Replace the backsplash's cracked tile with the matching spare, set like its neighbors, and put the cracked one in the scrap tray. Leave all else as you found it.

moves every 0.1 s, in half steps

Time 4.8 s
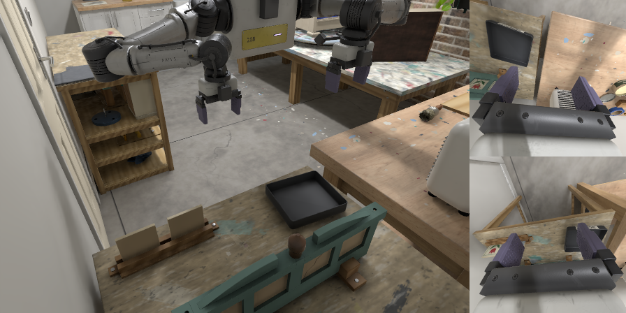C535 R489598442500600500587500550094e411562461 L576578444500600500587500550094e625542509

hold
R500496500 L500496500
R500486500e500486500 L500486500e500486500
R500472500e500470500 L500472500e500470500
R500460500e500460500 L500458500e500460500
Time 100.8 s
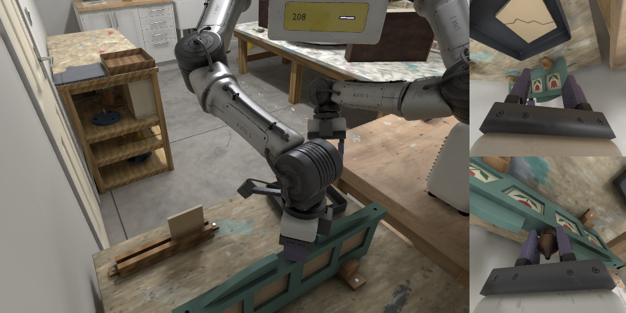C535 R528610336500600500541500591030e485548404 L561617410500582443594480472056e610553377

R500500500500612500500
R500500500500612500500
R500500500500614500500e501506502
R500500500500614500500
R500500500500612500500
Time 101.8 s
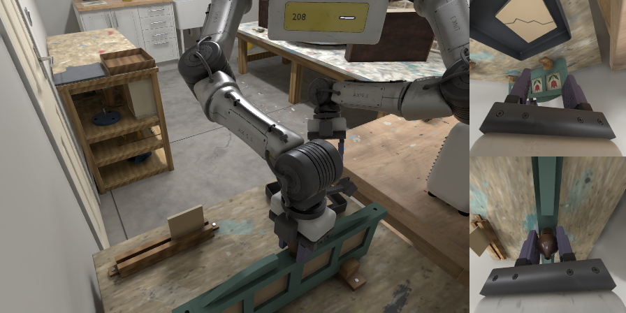C535 R528611336500600500556500417030e487554406 L561617410500582443594480472056e610553377

R500500500500614500500e504510505
R500500500500614500500
R500500500500612500500
R500500500500608500500
R500500500500580500500
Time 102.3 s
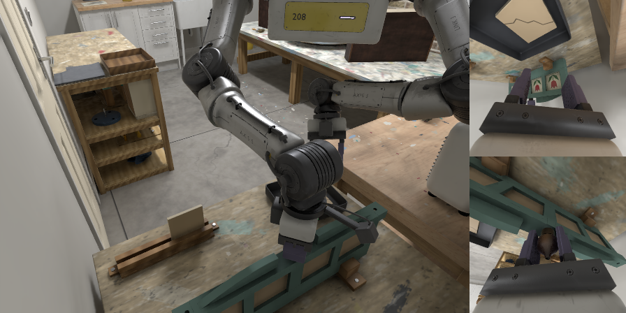C535 R528611336500600500456500410030e489558408 L561617410500582443594480472056e610553377

R500500500500550500500e501502502
R500500500500536500500
R500500500500536500500
R502500499500536500500e509514505
R502498499500534500500e532542518
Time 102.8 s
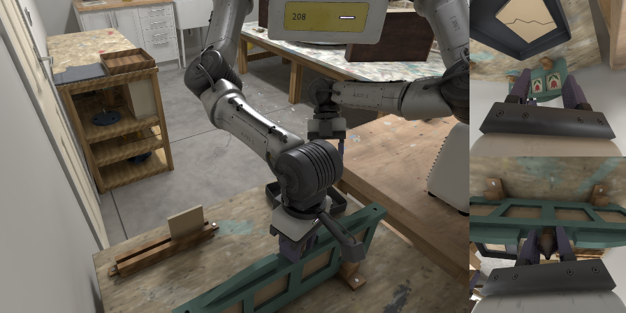C535 R528611336500600500426500433030e490560409 L561617410500582443594480472056e610553377

R500500500500530500500e544552523
R500500500500518500500
hold
hold
hold
R500500500500504500516
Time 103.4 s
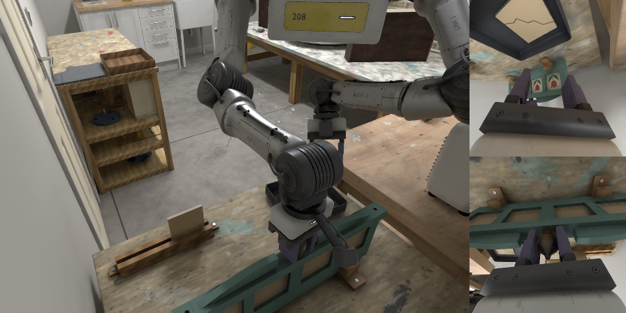C535 R528611336500600500418500443030e495566411 L561617410500582443594480472056e610553377

hold
hold
hold
hold
hold
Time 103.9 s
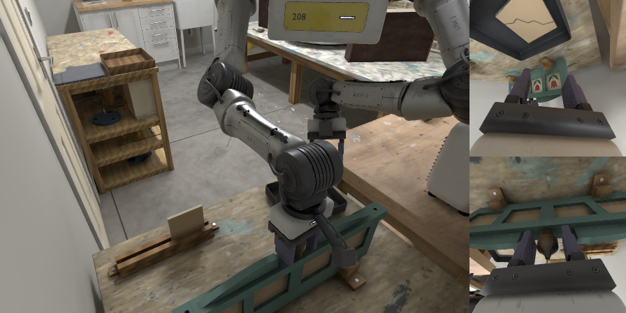C535 R528611336500600500417500444046e495566411 L561617410500582443594480472056e610553377

R500490500
R500468500e500500500
R498448501e497498500
R497434505497496500500e487496500
R486440514492490496500e468508511
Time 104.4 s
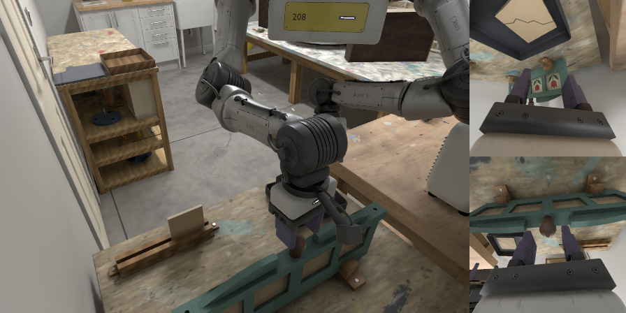C535 R527598337500600498418499442046e494566411 L561617410500582443594480472056e610553377

R473464530485480494500
R465488543479472493500
R463498550477470493500
R463498547477470493500
R462496546478470492500
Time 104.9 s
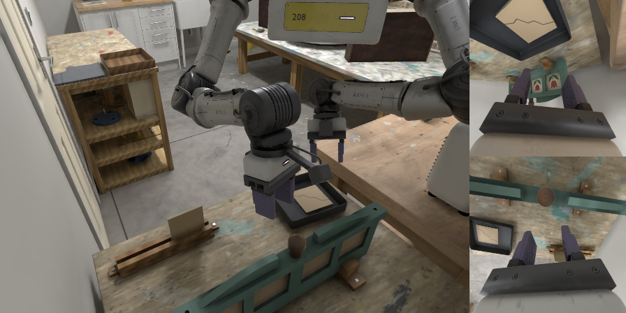C535 R518595349510597479435490424046e477576424 L561617410500582443594480472056e610553377

R467496542479472493500
R472498535483476495500
R482500525489484496500
hold
R498500501
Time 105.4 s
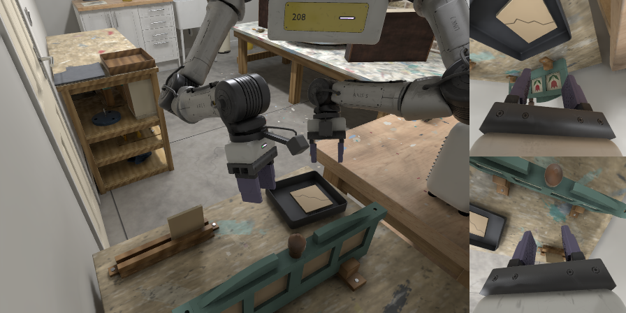C535 R512595356517594470447483417046e465580435 L561617410500582443594480472056e610553377

R502498499500500500500
hold
hold
hold
hold
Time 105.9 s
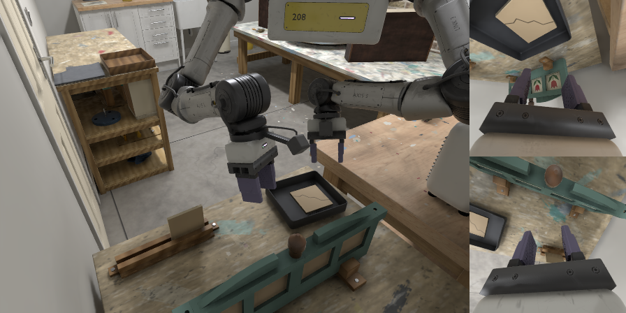C535 R512594356517594470447483417046e466580435 L561617410500582443594480472056e610553377

hold
hold
hold
hold
hold
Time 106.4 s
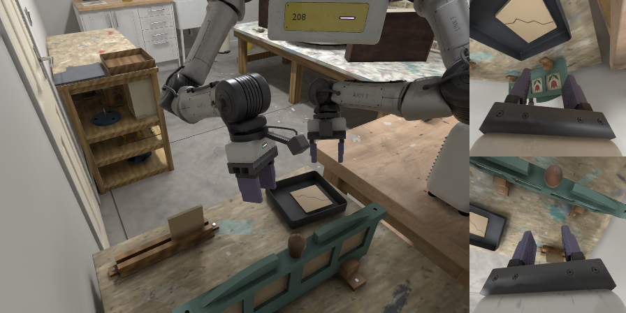C535 R512594356517594470447483417046e466580435 L561617410500582443594480472056e610553377

done
